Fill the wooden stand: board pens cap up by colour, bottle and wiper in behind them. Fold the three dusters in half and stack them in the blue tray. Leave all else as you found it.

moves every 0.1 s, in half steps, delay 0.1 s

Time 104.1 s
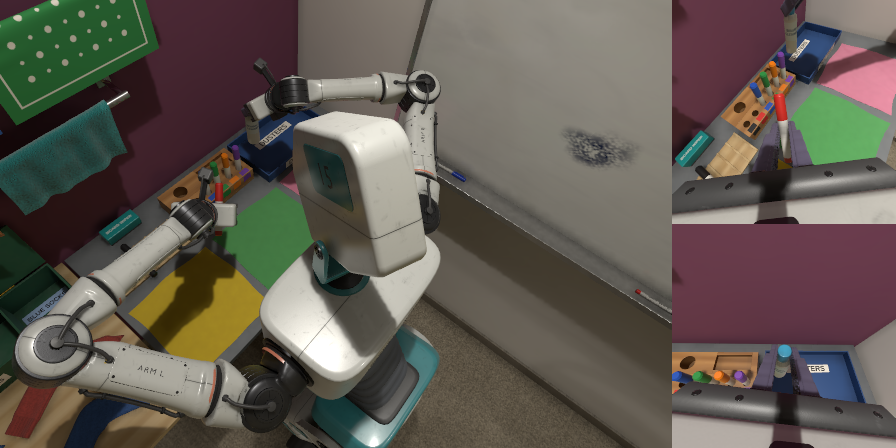C558 R460713473452571552574500568023e566671451 L450724399502578563600500497017e418652291

L555488528519528497500e529462514
L546484525519522497500e538454517
L536484521515518494500e552444520
L529486514511514495500e567436524
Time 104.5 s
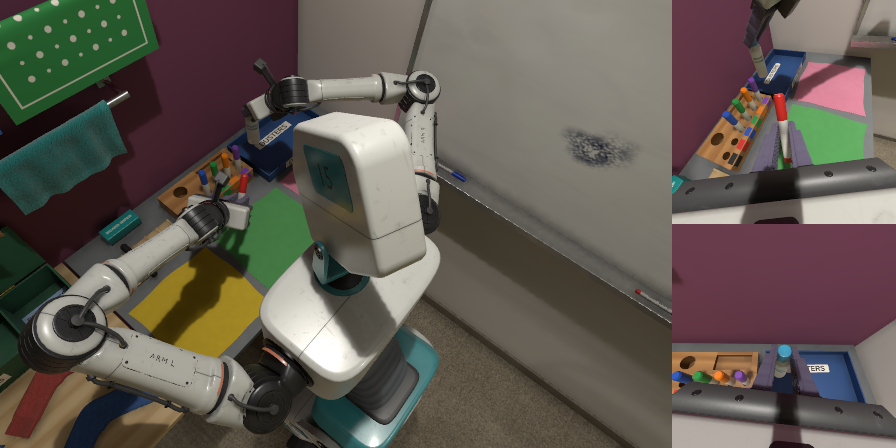C558 R460713473452571552574500568023e566671451 L463722405518567572597500476017e424643295

L517484515512510497500e558450521
L513482515512508497500e523480513
L511482517514506495500e492508503
L510482518515506494500e474524498
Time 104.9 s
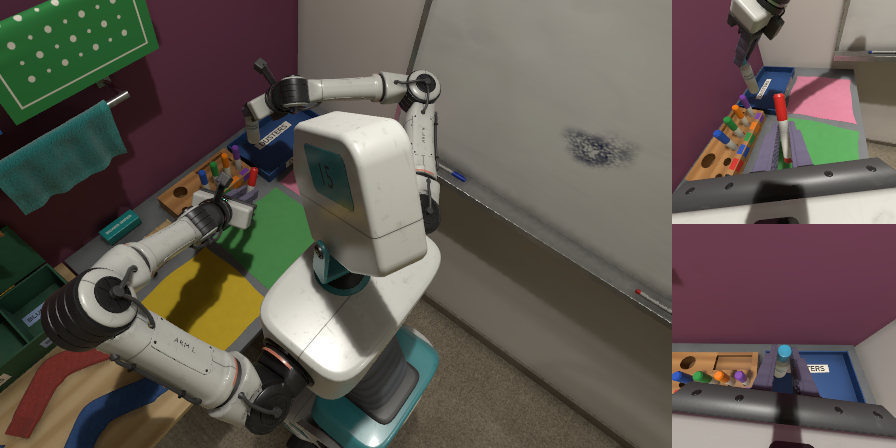C558 R460712473452571552574500568023e566671451 L467718409526560575594500467017e435633299

L507476522518504495500e466532496
L500476522520502494500
L490478521520498494500e465536495
L483478521522494493500e463542491
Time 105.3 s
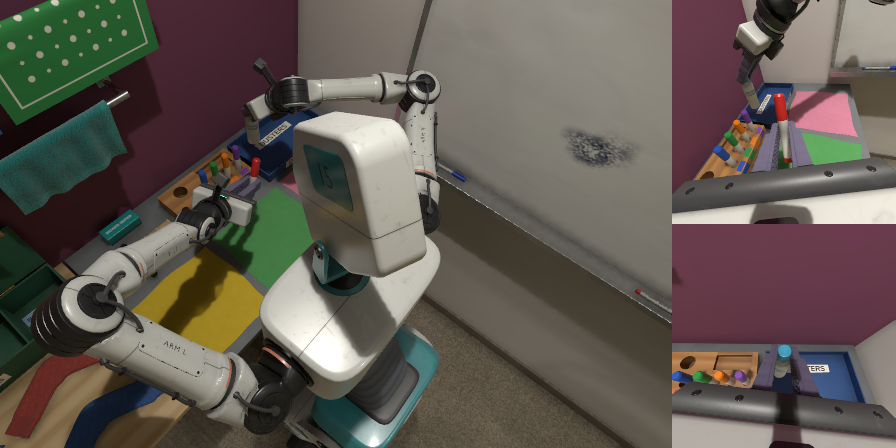C558 R460713473452571552574500568023e566671451 L469714413531549582594500465017e429639298

L472480519522488493500e462546490
L457484519524482493500e459554489
L440492514527476494500e455564487
L428502508525470495500e454578485
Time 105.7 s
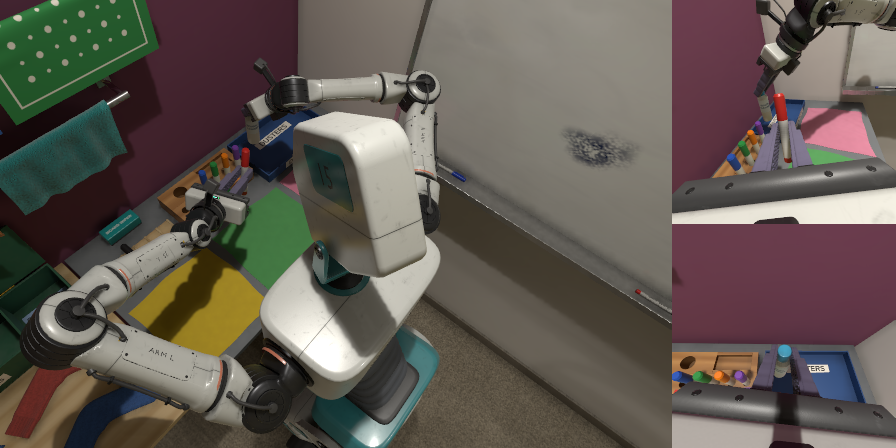C558 R460713473452571552574500568023e566671451 L464710417527535590596500471017e420649297

L426508502522466497500e458582488
L432514496519468499500e467576491
L438516491517470500500e474568491
L443518488514472500500e481562493
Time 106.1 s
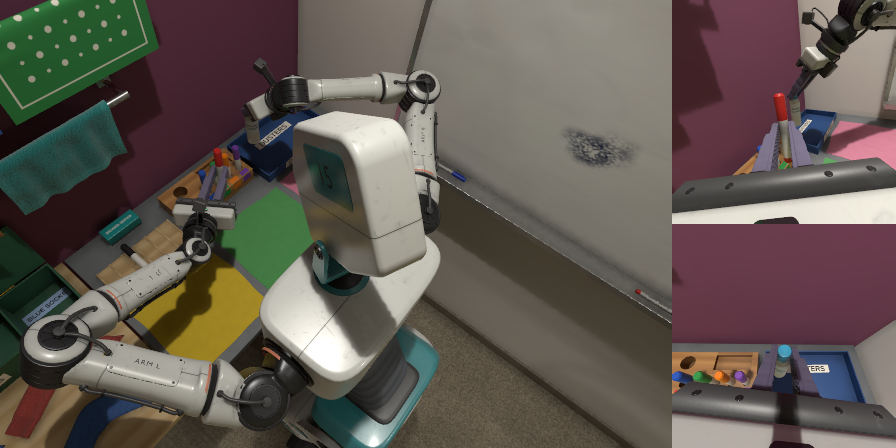C558 R460713473452571552574500568023e566671451 L447711418503516599600500497017e411666294

L448518484513474501500e486558497
L453518484511476502500e489552498
L460518484511480502500e492546498
L465518485508482502500e493540497
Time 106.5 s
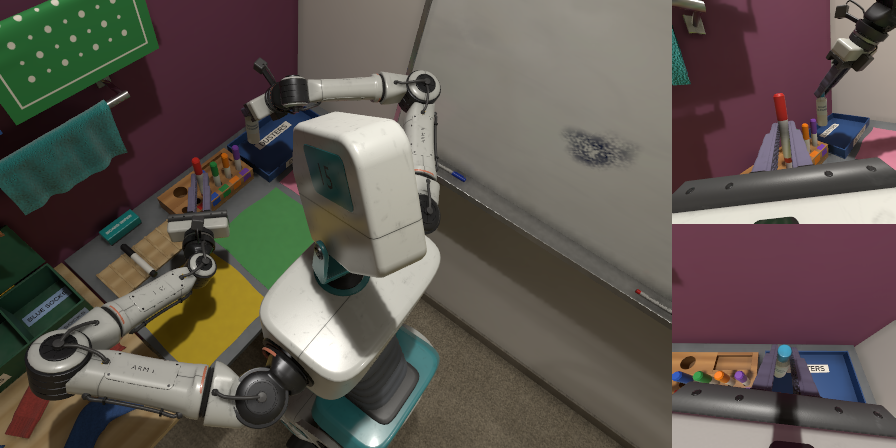C558 R460712473452571552574500568023e566671451 L436715416485507599599500515017e408679293

L471514486506484501500
L478512489506488501500
L486508490503492501500
L491506494503494501500
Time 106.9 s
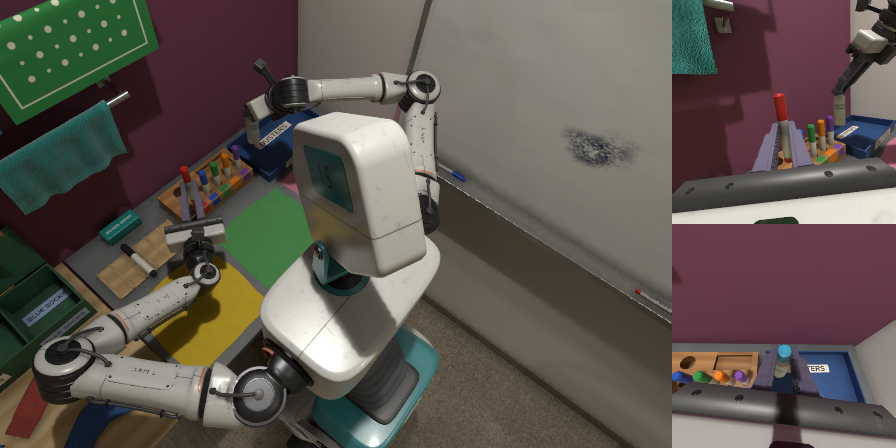C558 R460713473452571552574500568023e566671451 L429718412473501596596500527017e407686292

hold
L500500500500500500500
hold
hold
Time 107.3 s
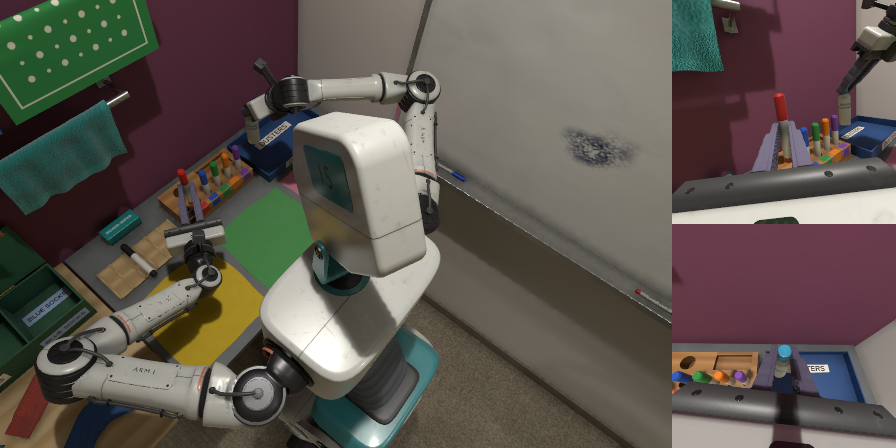C558 R460713473452571552574500568023e566671451 L427719411469500595595500531017e407688293

L500506517
L496512534
L496520544
L496524544
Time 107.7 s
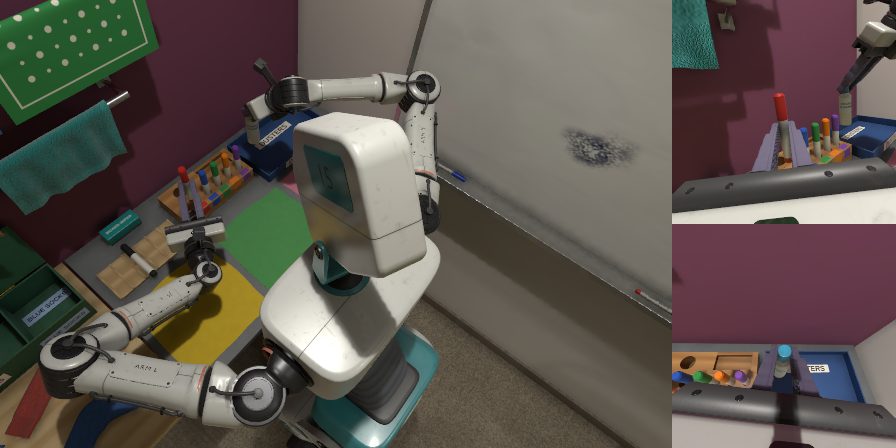C558 R460713473452571552574500568023e566671451 L427720414469500595595500531017e407689296

L497532528
L498534511
L501530502
L500522500
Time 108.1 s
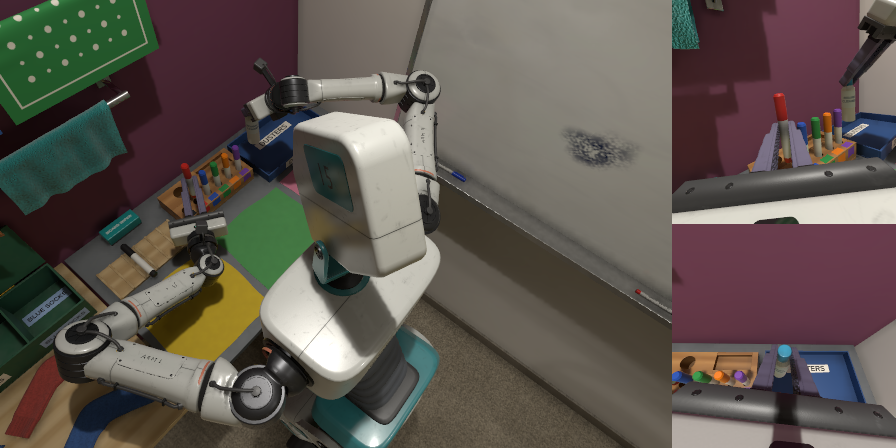C558 R460713473452571552574500568023e566671451 L426727422469500595595500531017e409694302

L500512500498500501500
hold
hold
hold
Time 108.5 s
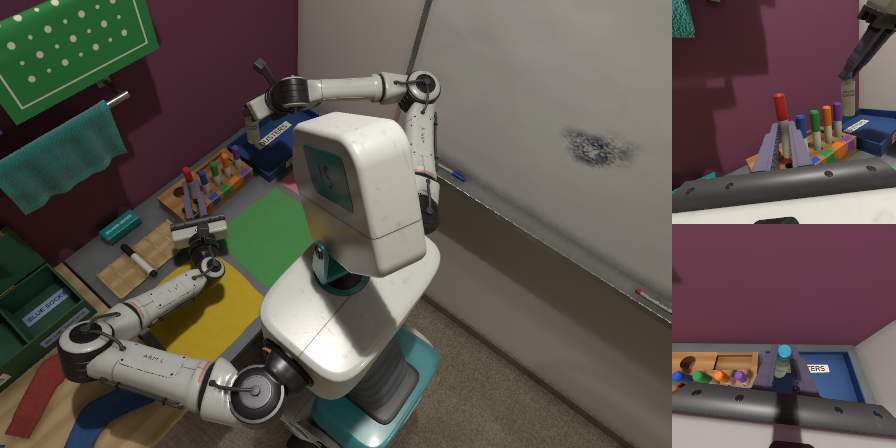C558 R460713473452571552574500568023e566671451 L426730422469500595595501531017e409695302

L500502500
L500504500502500499500
L500508500
L500510500
L500510500
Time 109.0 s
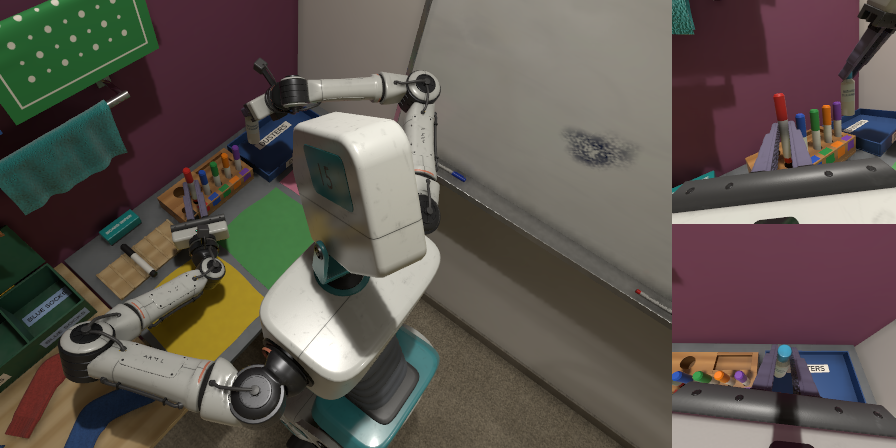C558 R460713473452571552574500568023e566671451 L426731422469500595595500531017e409696303

L500510500
L500512500
L500512500
L502512499
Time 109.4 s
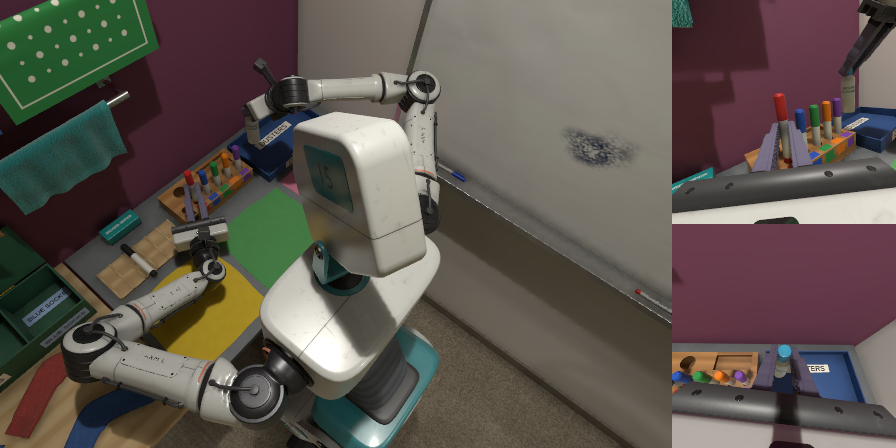C558 R460713473452571552574500568023e566671451 L426734422469500595595500531017e409698303

L502510499
L500510500e501498504
L500512500
L500510500
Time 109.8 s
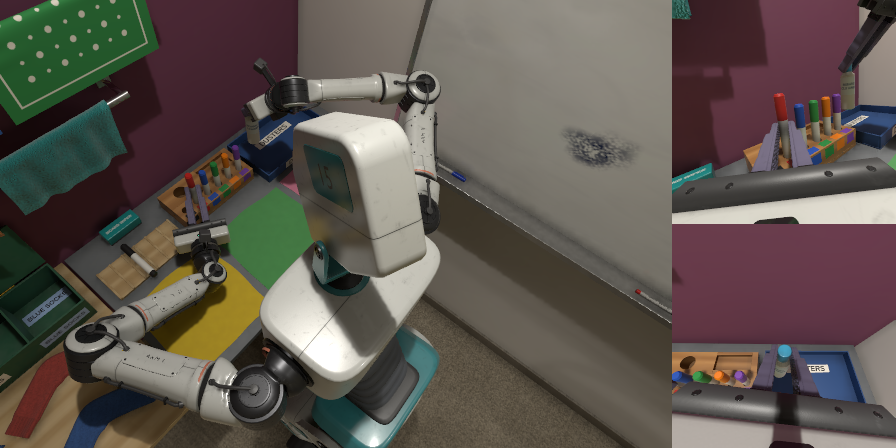C558 R460713473452571552574500568023e566671451 L426736422469500595595500531017e409699304

L500512500
L500512500
L500512500
L499510498
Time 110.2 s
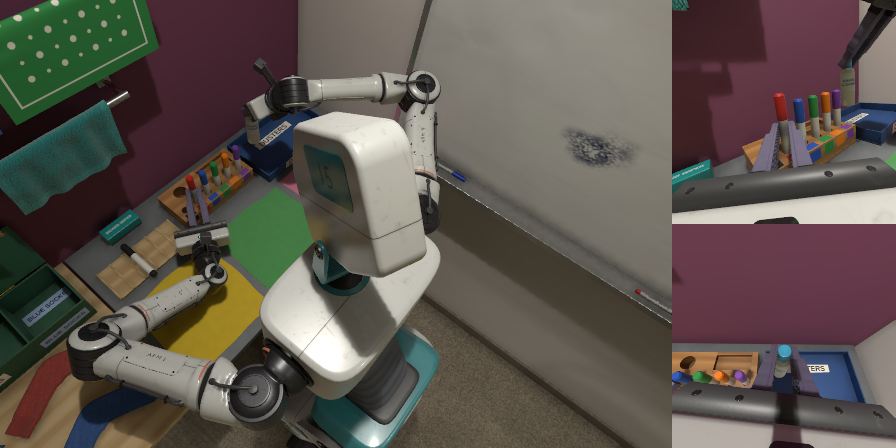C558 R460713473452571552574500568023e566671451 L426739422469500595595500531017e410701304

L500510500
L500510500
L500510500
L500510500
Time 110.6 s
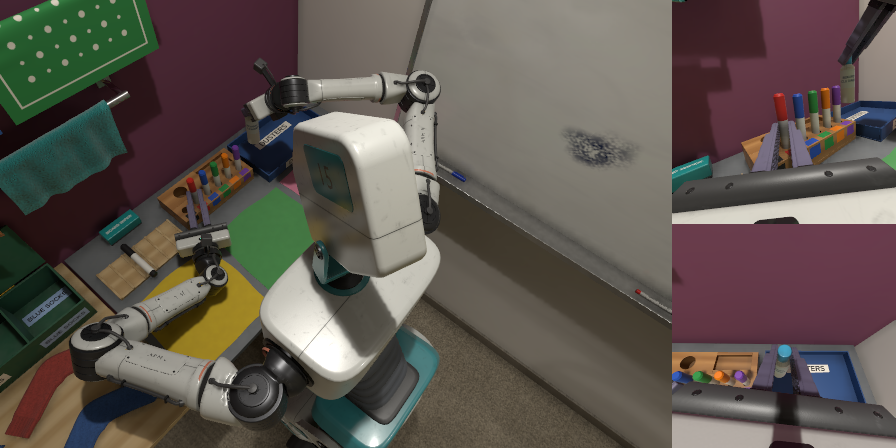C558 R460713473452571552574500568023e566671451 L426741422469500595595500531017e410703304

hold
L500502500
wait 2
L500500500500500500510
L500500500500500500509
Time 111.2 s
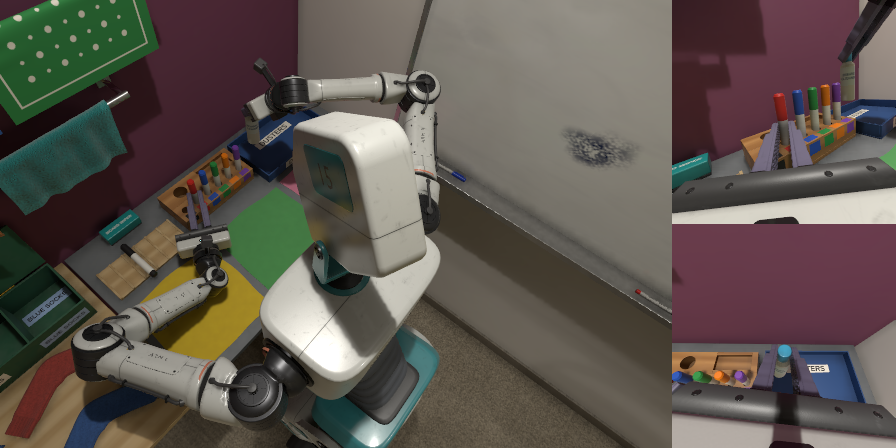C558 R460713473452571552574500568023e566671451 L426743422469500595595500531017e410704305

hold
hold
hold
hold
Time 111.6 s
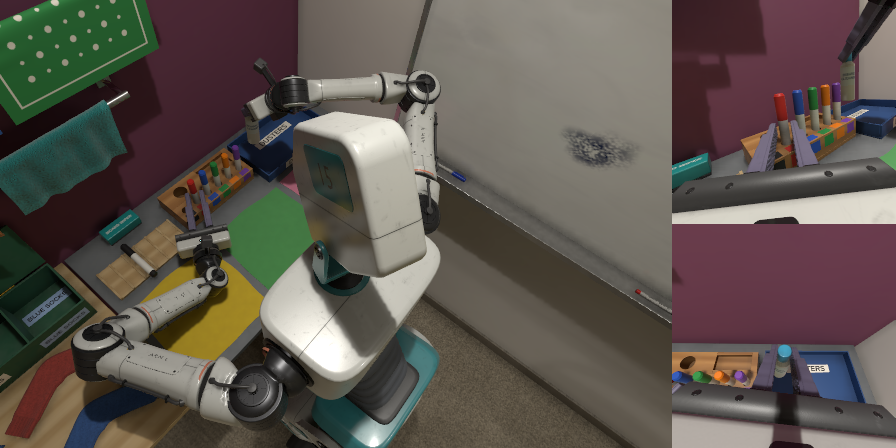C558 R460713473452571552574500568023e566671451 L426743422469500595595500531026e410704305

L503498493
L505498479
L509490467
L511474463
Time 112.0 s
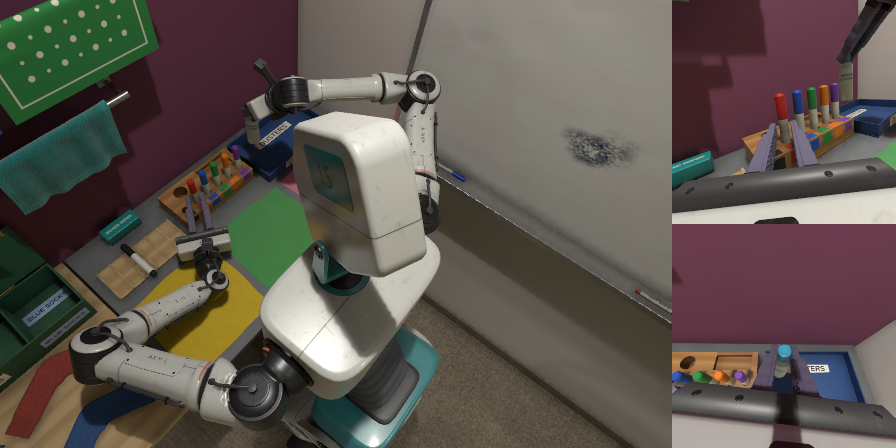C558 R460713473452571552574500568023e566671451 L427742419469500595595500531026e410703303

L510454469
L507438481e492456481
L503432491500500500500
L503440493
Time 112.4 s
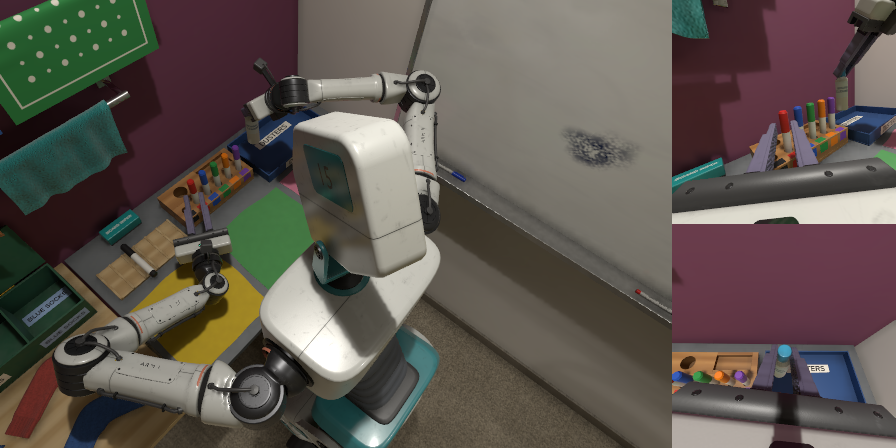C558 R460713473452571552574500568023e566671451 L429731413469500595595500531026e408697297

L502452496
L501464497
L501476497
L502488499
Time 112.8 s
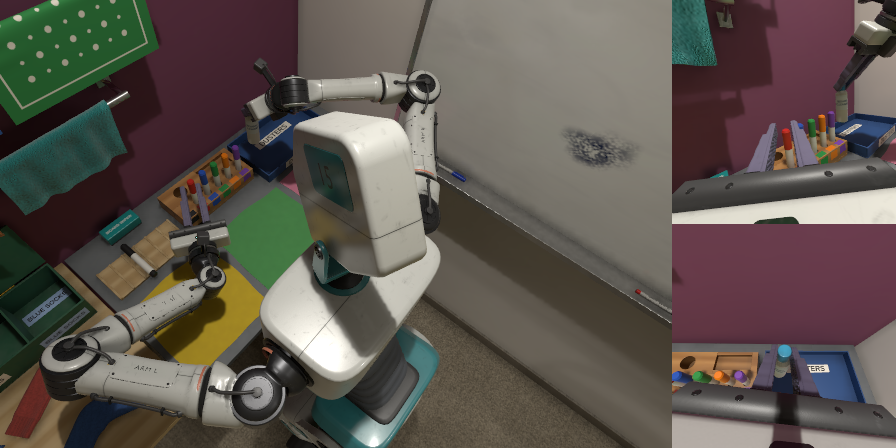C558 R460713473452571552574500568023e566671451 L429721412469500595595500531026e407690294

hold
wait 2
L504498502500502500500
L510496508501506497500e500492500
L516492513503512493500e502488503
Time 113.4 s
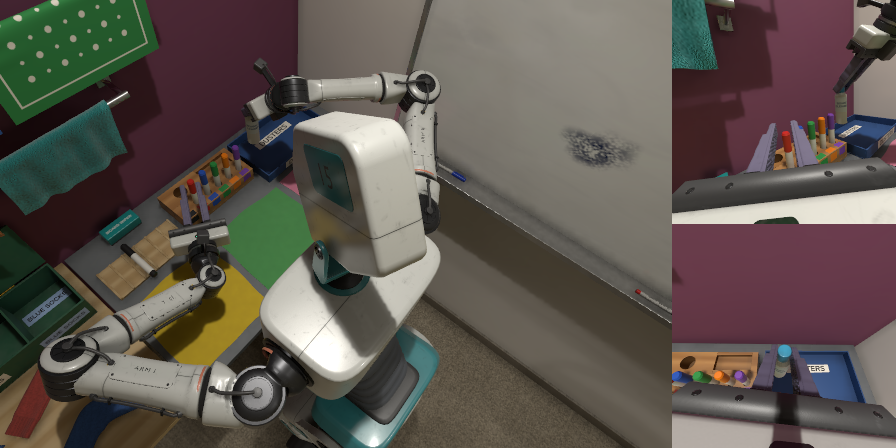C558 R460713473452571552574500568023e566671451 L430720412470500595595500530026e407689294

L524488518503516491500e501488502
L534484518504520488500e499490496
L542486520503524486500e501492497
L546484522502528484500e502488499
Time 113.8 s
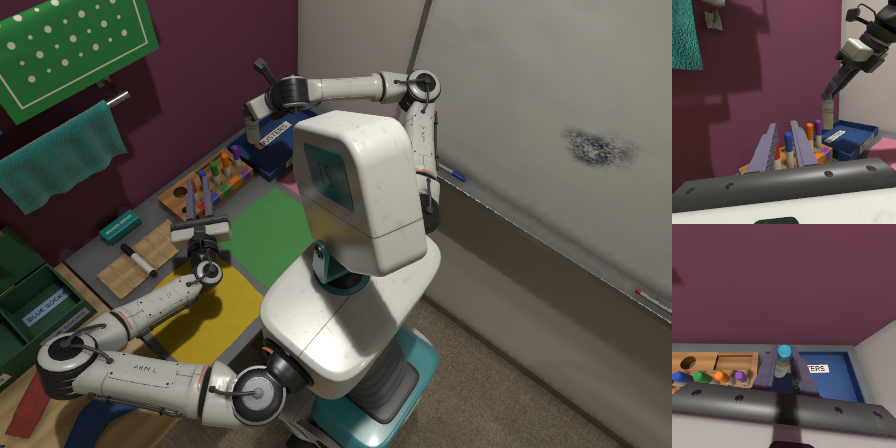C558 R460713473452571552574500568023e566671451 L435718415481500598598492519026e407687294

L552484520499532484500e501482497
L556494515493536483500e501484494
L557500510489536483500e501484494
L554508502482536483500e502482492
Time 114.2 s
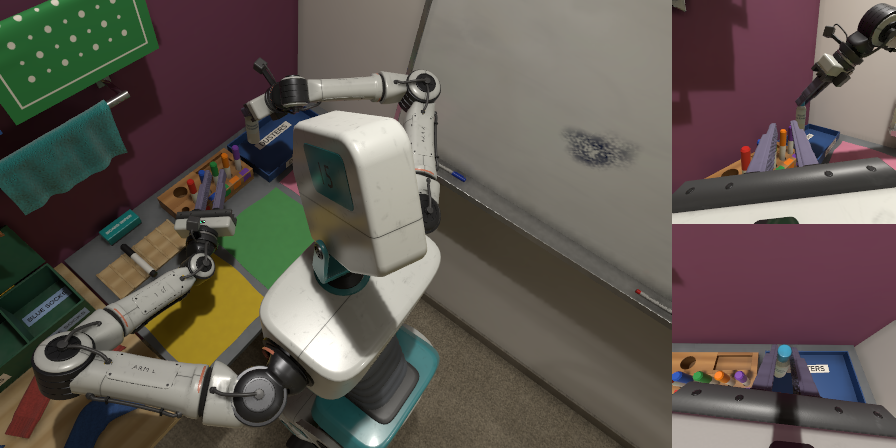C558 R460712473452571552574500568023e566671451 L446715420505502600598480495026e407684294

L548516496475534485500e502480492
L538528489468528488500e503478493
L525538480462524490500e503478493
L510546472456518491500
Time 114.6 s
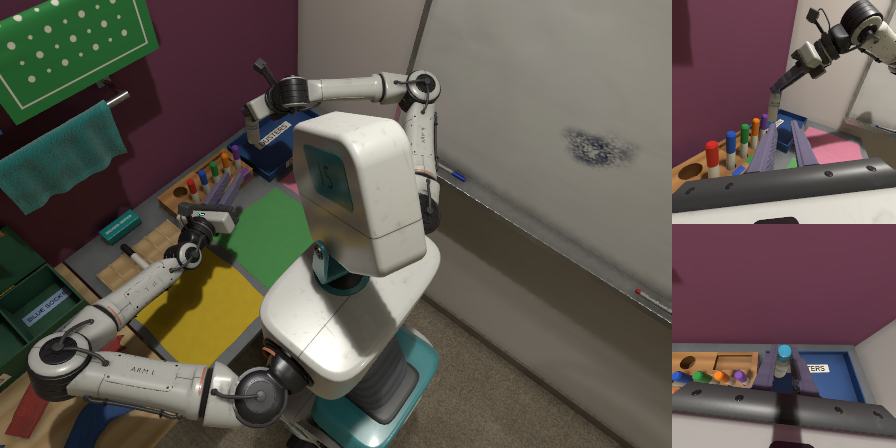C558 R460713473452571552574500568023e566671451 L457719419530518594591466477026e408679292

L489554466449510496500e503478491
L473554460447502500500e504478492
L454554454446492503500e504476492
L436550449446484505500e504476492
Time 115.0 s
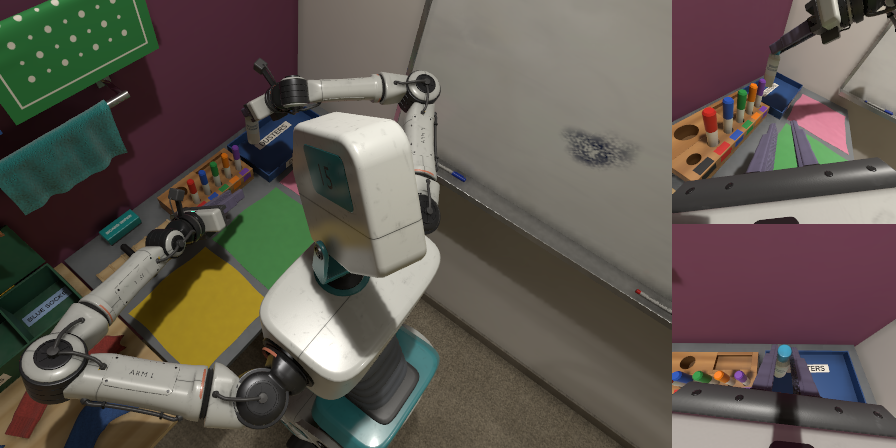C558 R460713473452571552574500568023e566671451 L455730412539549578588455484026e409675290

L420544446448476509500e506476494
L409534441450470512500e506478494
L402522438454464514500e506480494
L401512439460460515500e507480496
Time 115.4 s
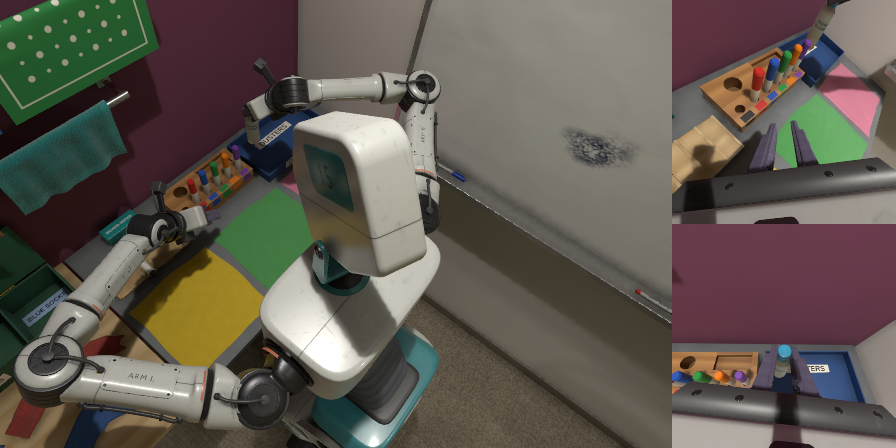C558 R460713473452571552574500568023e566671451 L438740400523578559590461517026e409670288

L404502440464458515500e506480498
L409492441468458517500e506482498
L417486442474462518500e504488499
L428484447478464515500e503490498
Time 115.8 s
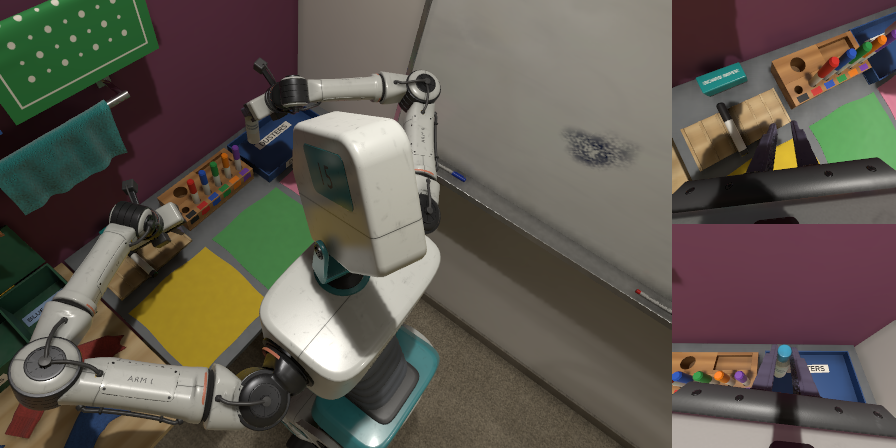C558 R460713473452571552574500568023e566671451 L417740387498592539582480553026e411666287

L440482454485468513500e504486499
L453484462486474512500e504488499
L465486470490480510500e503494501
L478490481494486506500
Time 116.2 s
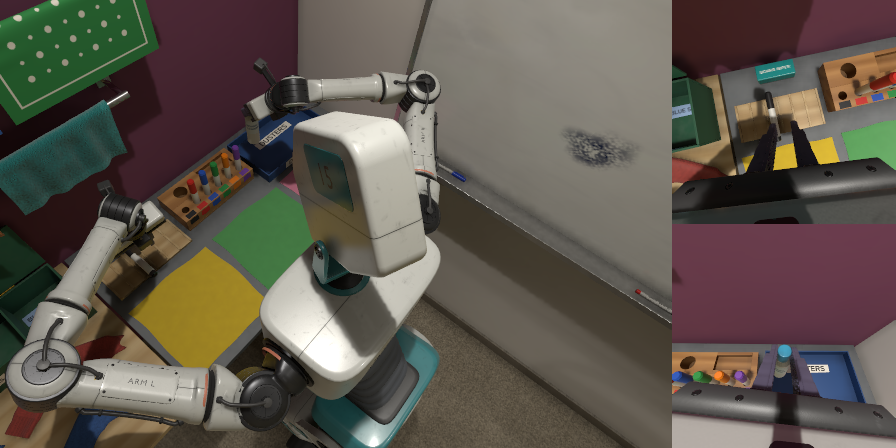C558 R460713473452571552574500568023e566671451 L404737377482595525570494572026e411664286

L489494491498492504500
hold
hold
hold
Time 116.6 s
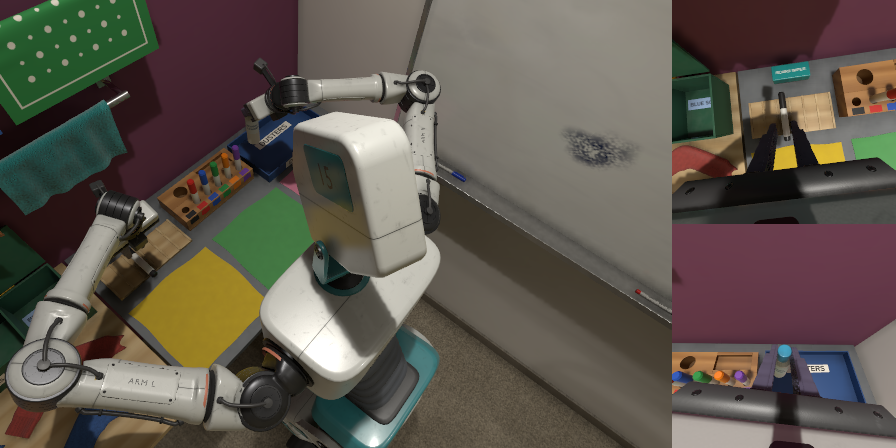C558 R460713473452571552574500568023e566671451 L400735374476595520563500578026e412664285

hold
L498510501498500497500
L495520503496500493500
L493532507492500491500
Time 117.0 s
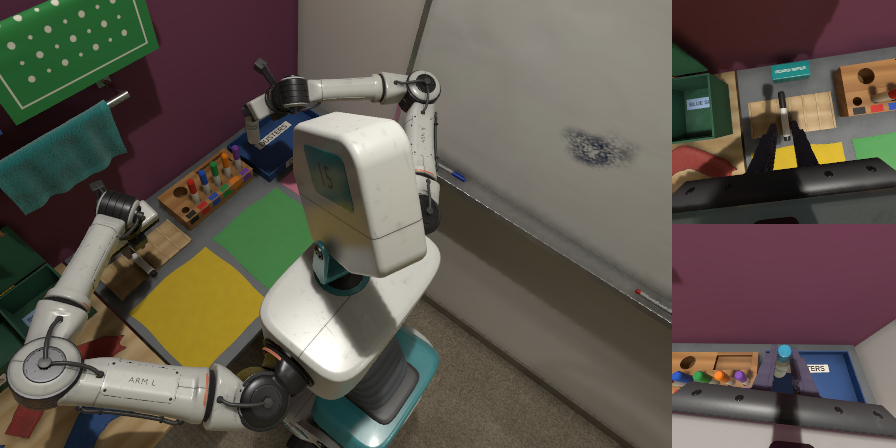C558 R460713473452571552574500568023e566671451 L399735374477595519563500578026e411664286

L491540508490502490500
L491544508491502487500
L490542507491500487500
L491540508489500488500
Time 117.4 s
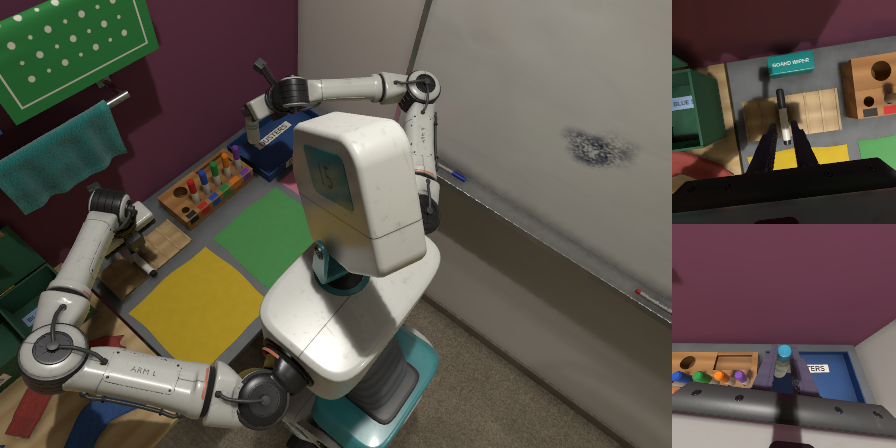C558 R460713473452571552574500568023e566671451 L397745375486598512563500577026e410668292

L491540508489500488500
L491534508490500490500
L492526506492500491500
L495520503494500492500
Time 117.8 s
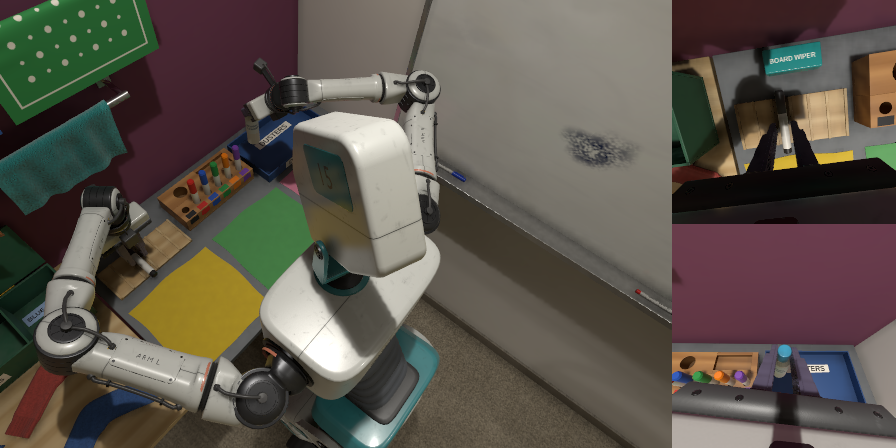C558 R460713473452571552574500568023e566671451 L395753377495600503563500577026e410674301

L497516502496500493500
L497516502
L497516502499500498500
L498514501499500498500
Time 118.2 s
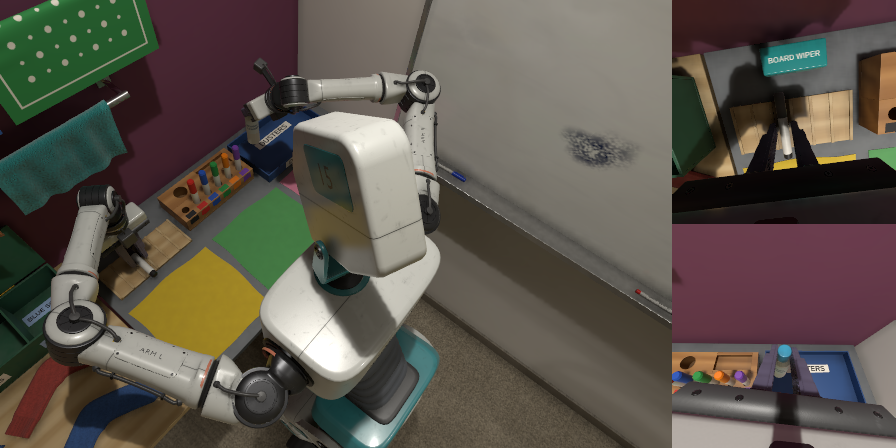C558 R460713473452571552574500568023e566671451 L394757378500600500563500577026e411677305

L498510501
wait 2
L500500500
hold
L500500500500500500474
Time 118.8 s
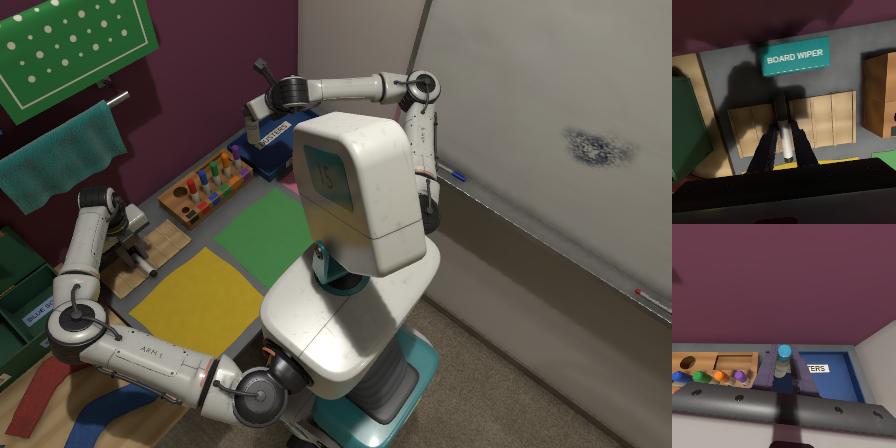C558 R460713473452571552574500568023e566671451 L394759378500600500564500577026e411679306

hold
hold
hold
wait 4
L502482499501500502500
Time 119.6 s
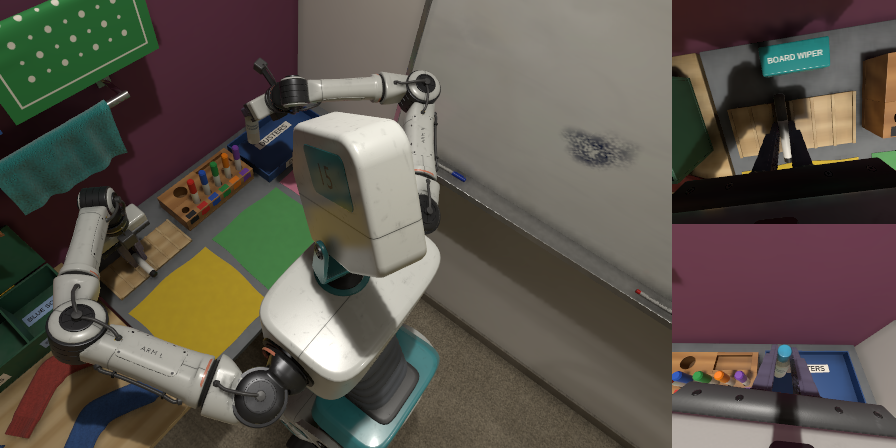C558 R460713473452571552574500568023e566671451 L394759378500600500564500577017e411679306

L503462498503500505500
L508444494508500512500
L515434490513498515500
L522432485515498519500
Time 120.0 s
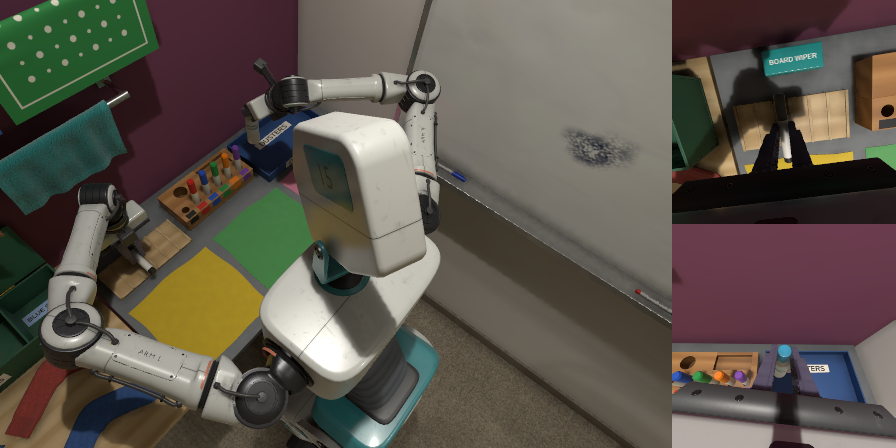C558 R460713473452571552574500568023e566671451 L395753378497600502564500577017e411674302

L523436484516500520500e506452441
L524440486518504519500
L524444489516510516500
L523454492511516512500
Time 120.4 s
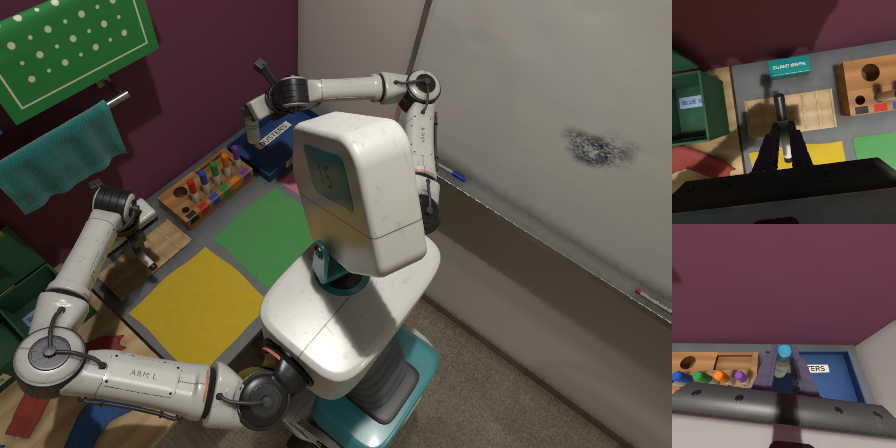C558 R460713473452571552574500568023e566671451 L400737374480597517564500577017e411664288

L524462496508522509500
L524466496509526506500
L522468497509528506500
L522468497509528506500
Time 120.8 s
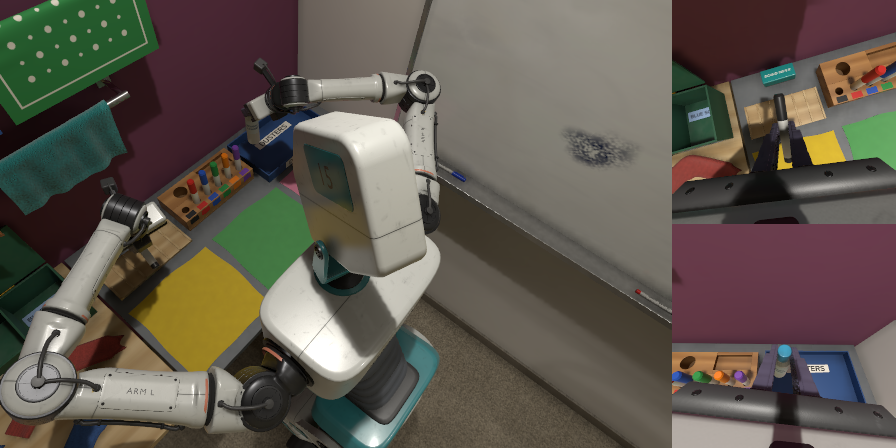C558 R460713473452571552574500568023e566671451 L405728373476593528575500566017e412662279

L525468498508526504500
L522472497506524506500
L518476498505520504500
L512482499504514502500
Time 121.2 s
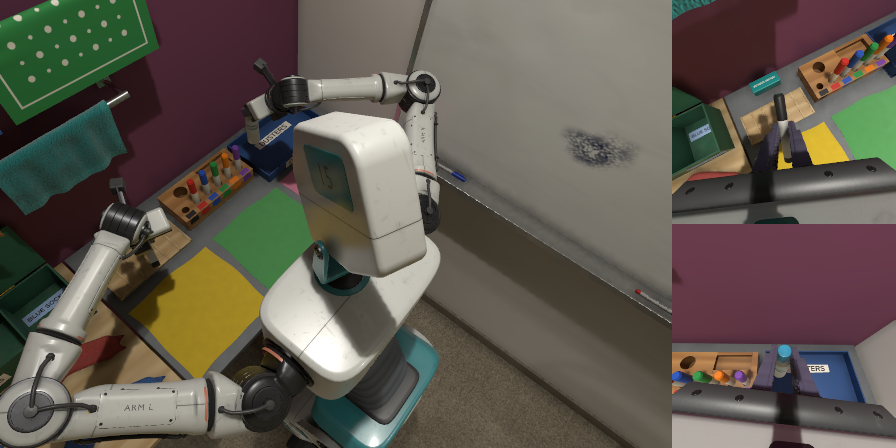C558 R460713473452571552574500568023e566671451 L410721372478590538587500549017e413663272

L509490499504510502500
L504494499
hold
L500500500
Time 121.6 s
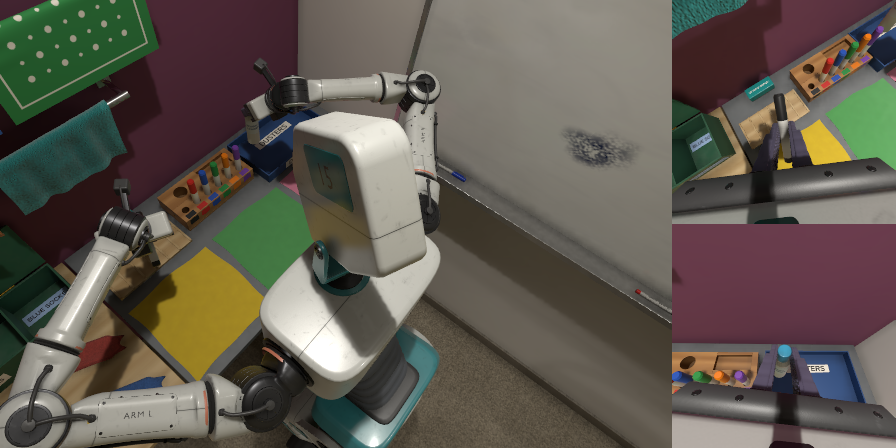C558 R460713473452571552574500568023e566671451 L412718372480588542591500542017e413663269

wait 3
L501502502
L505502504500504500500e503494501
L514506510503508501500e502494503
L524508518504514502500e501496504
